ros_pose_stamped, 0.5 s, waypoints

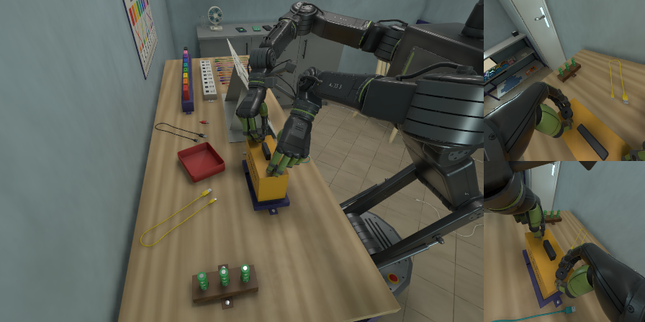R 512 -72 139, -21 25 -95, 76 65 0, 21, tips 17 28 124, 24 66 125, 6 64 124, -10 43 56, -22 42 51. L 509 67 140, 28 -11 -96, -37 -93 0, 22, tips 15 -28 124, 24 -64 126, 6 -65 125, -10 -43 56, -22 -42 51. Base. Camera 671 503 566, -13 -73 -67, -98 18 0
right_pose: {position: {x: 0.5118, y: -0.0718, z: 0.1390}, orientation: {x: -0.411, y: -0.897, z: -0.069, w: 0.149}}
right_gripper: {position: 0.0214}
right_thumb: {thumb_x: 0.0166, thumb_y: 0.0284, thumb_z: 0.1242}
right_index: {index_x: 0.0240, index_y: 0.0657, index_z: 0.1254}
right_middle: {middle_x: 0.0056, middle_y: 0.0639, middle_z: 0.1244}
right_ring: {ring_x: -0.0098, ring_y: 0.0427, ring_z: 0.0564}
right_little: {little_x: -0.0222, little_y: 0.0416, little_z: 0.0507}
left_pose: {position: {x: 0.5088, y: 0.0668, z: 0.1400}, orientation: {x: 0.972, y: -0.184, z: 0.147, w: 0.026}}
left_gripper: {position: 0.0215}
left_thumb: {thumb_x: 0.0152, thumb_y: -0.0281, thumb_z: 0.1239}
left_index: {index_x: 0.0243, index_y: -0.0644, index_z: 0.1258}
left_middle: {middle_x: 0.0064, middle_y: -0.0648, middle_z: 0.1249}
left_ring: {ring_x: -0.0097, ring_y: -0.0434, ring_z: 0.0556}
left_little: {little_x: -0.0221, little_y: -0.0418, little_z: 0.0506}
base: {forward: 0.0000, left: 0.0000, turn_left: 0.000}

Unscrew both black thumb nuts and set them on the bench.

right_pose: {position: {x: 0.5103, y: -0.0708, z: 0.1391}, orientation: {x: -0.557, y: -0.814, z: -0.087, w: 0.137}}
right_gripper: {position: 0.0325}
right_thumb: {thumb_x: 0.0156, thumb_y: 0.0230, thumb_z: 0.1243}
right_index: {index_x: 0.0239, index_y: 0.0702, index_z: 0.1254}
right_middle: {middle_x: 0.0066, middle_y: 0.0718, middle_z: 0.1252}
right_ring: {ring_x: -0.0098, ring_y: 0.0398, ring_z: 0.0624}
right_little: {little_x: -0.0213, little_y: 0.0399, little_z: 0.0564}
left_pose: {position: {x: 0.5098, y: 0.0690, z: 0.1405}, orientation: {x: 0.814, y: -0.561, z: 0.125, w: 0.084}}
left_gripper: {position: 0.0328}
left_thumb: {thumb_x: 0.0153, thumb_y: -0.0231, thumb_z: 0.1239}
left_index: {index_x: 0.0242, index_y: -0.0710, index_z: 0.1255}
left_middle: {middle_x: 0.0063, middle_y: -0.0717, middle_z: 0.1248}
left_ring: {ring_x: -0.0096, ring_y: -0.0401, ring_z: 0.0611}
left_little: {little_x: -0.0216, little_y: -0.0402, little_z: 0.0552}
